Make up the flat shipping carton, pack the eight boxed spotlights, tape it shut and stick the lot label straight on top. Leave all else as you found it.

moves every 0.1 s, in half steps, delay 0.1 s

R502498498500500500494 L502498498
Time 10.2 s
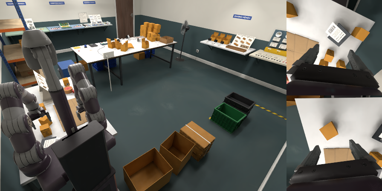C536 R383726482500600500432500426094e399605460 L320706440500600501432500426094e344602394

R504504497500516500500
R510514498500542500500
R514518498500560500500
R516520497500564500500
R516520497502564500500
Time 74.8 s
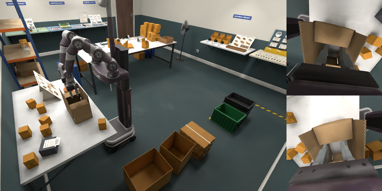C536 R323702560499600499585501553054e342585586 L346701524499600500422499438049e379585537

R503480540502588498539 L397488517
R505490544502598498500 L385498517
R507492543500600500500 L395500513
R510492545500600500500 L439498508
R511490545500600500500 L481498505
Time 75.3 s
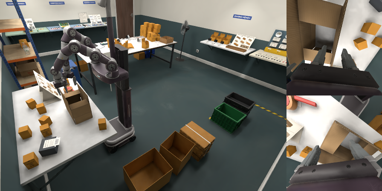C536 R323697572500600500593500462094e344577595 L319698528501600500422500438049e369594542

R513490544500600500500
R513490544500600500500e497484517 Le500504498
R509490543500600498500
R507492539500592498500
R504496526502556500500
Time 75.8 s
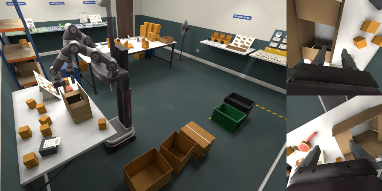C536 R326695582500600499533499405094e344573600 L319698528500600500422500438049e369594542

R504498510502520500500
hold
hold
hold
hold
L506524501
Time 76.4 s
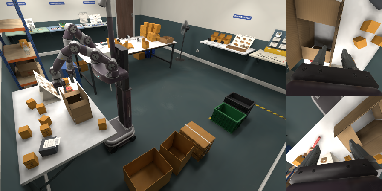C536 R326695584500600500516500401094e344573602 L319698528500600500422500438049e369594542

L508550501
L506558501
L504552499500500500460
L502528500500500502460
L502508502500500502460
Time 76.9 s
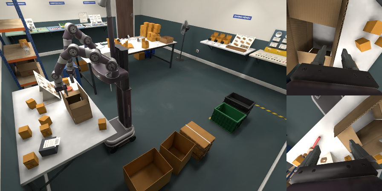C536 R326695584500600500516500401094e344573602 L320710528501600500422500438047e365601541

L504498501500500500483
L504498501
hold
hold
hold
L504498499500496500500
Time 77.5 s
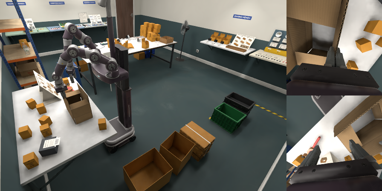C536 R326695584500600500516500401094e344573602 L320711528500600500422500438007e365602541

L513498492500476500500
L522496484500456500500
L525496482500446500500
L528496483500444500500
L532498487500446500500
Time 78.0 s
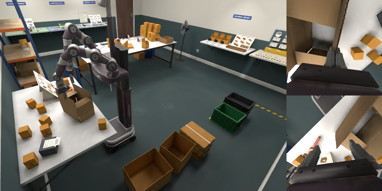C536 R326695584500600500516500401094e344573602 L324711525500600500447500415007e367600539

L533498492500446498500
L534498498500446498500
L536496500500446500500
L537498504500446498500
R502502502500500498500 L534498509500448498500
